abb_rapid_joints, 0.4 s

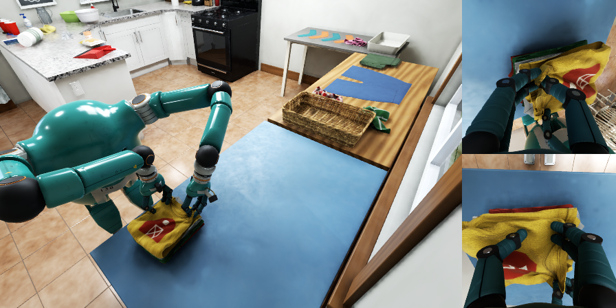R joints 134 32 -93 111 103 -72 7, 363 52 870, 4 -4 -100, -11 99 -4, 37, tips 0 -28 146, 12 26 147, -12 27 146. L joints 119 71 -94 107 -63 59 -42, 487 110 880, -6 -39 -92, -7 -92 39, 0, tips 0 8 146, 12 -4 148, -12 -6 147. Torso joints 388. Base. Camera 924 -130 1574, -52 54 -66, 74 68 -3
T_ROB_R: MoveAbsJ [133.8,32.3,-93.3,111.4,102.5,-72.5,7.3], vmax, fine, tool0;
T_ROB_R: g_MoveTo 37.5;
T_ROB_R: Set_thumb [0.0,-28.0,146.2];
T_ROB_R: Set_index [11.5,26.3,146.5];
T_ROB_R: Set_middle [-11.5,26.8,146.3];
T_ROB_L: MoveAbsJ [119.3,71.0,-93.5,107.1,-62.9,58.7,-42.0], vmax, fine, tool0;
T_ROB_L: g_MoveTo 0.0;
T_ROB_L: Set_thumb [0.0,8.1,146.5];
T_ROB_L: Set_index [11.5,-4.0,147.9];
T_ROB_L: Set_middle [-11.5,-5.6,146.8];
Set_torso [387.8];
Set_base [0.0,0.0,0.0];

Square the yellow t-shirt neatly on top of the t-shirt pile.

T_ROB_R: MoveAbsJ [134.0,30.8,-92.8,110.7,102.8,-72.5,8.1], vmax, fine, tool0;
T_ROB_R: Set_thumb [0.0,-27.0,145.2];
T_ROB_R: Set_index [11.5,27.3,146.9];
T_ROB_L: MoveAbsJ [118.9,71.5,-93.5,107.3,-63.0,58.0,-41.6], vmax, fine, tool0;
T_ROB_L: Set_thumb [0.0,-19.6,130.1];
T_ROB_L: Set_index [11.5,19.4,135.3];
T_ROB_L: Set_middle [-11.5,14.4,135.8];
Set_base [0.1,0.1,0.0];
